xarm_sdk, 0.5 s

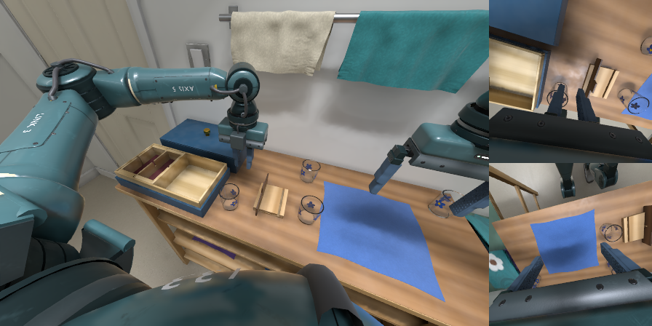R 376 -179 202, 0 0 -100, 0 100 0, 110. L 420 162 129, 0 0 -100, 6 -100 0, 24. Base. Head 22 42. Camera 107 31 433, 69 28 -67, 38 -93 0
right.set_servo_cartesian([376.1, -178.6, 201.8, -180.0, 0.0, 180.0])
right.set_gripper_position(850)
left.set_servo_cartesian([420.3, 161.9, 129.1, 180.0, 0.0, 3.3])
left.set_gripper_position(182)
base.move(0.0, 0.0, 0.0)
head.move(22.1, 42.0)

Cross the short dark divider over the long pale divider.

right.set_servo_cartesian([376.2, -178.5, 201.8, -180.0, 0.0, 180.0])
left.set_servo_cartesian([420.4, 106.0, 101.3, 180.0, 0.0, 3.3])
left.set_gripper_position(205)
base.move(0.0, -0.1, 0.0)
